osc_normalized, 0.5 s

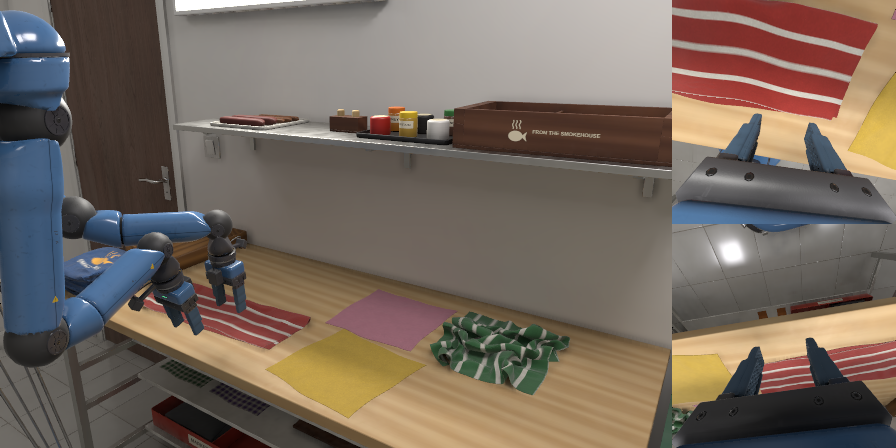R 386 -167 106, 30 1 -95, 3 100 2, 60. L 528 -175 104, 12 1 -99, -2 -100 -1, 61. Base. Camera -410 -1106 724, 80 51 -30, 53 -84 -2

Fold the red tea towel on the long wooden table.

[0.000, 0.000, 0.000, 0.000, 0.000, 0.000, -0.27, 0.000, 0.000, 0.000, 0.000, 0.000, 0.000, -0.30, 0.455, 0.392, -0.003]
